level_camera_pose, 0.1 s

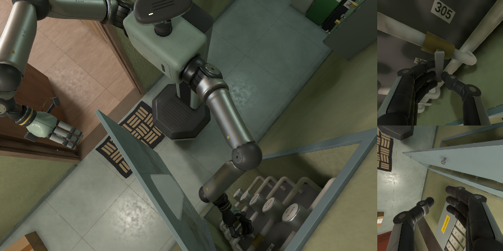R -400 799 120, 51 80 -31, 78 -58 -22, 24, tips 0 -22 144, 23 20 146, 0 20 146, -23 20 146. L 259 1108 -265, 57 23 -79, -69 -39 -61, 8, tips 0 10 143, 23 -16 147, 0 -16 146, -23 -11 146. Camera 2250, 1 98 21, 100 -1 0
R400700280551580469578442478024t500500500i500500500m500500500r500500500 L565777184557523421431461439008t500500500i500500500m500500500r500500500

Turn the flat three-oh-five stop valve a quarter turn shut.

L567777185561524425428477434000t500473484i500523488m500517493r500516493
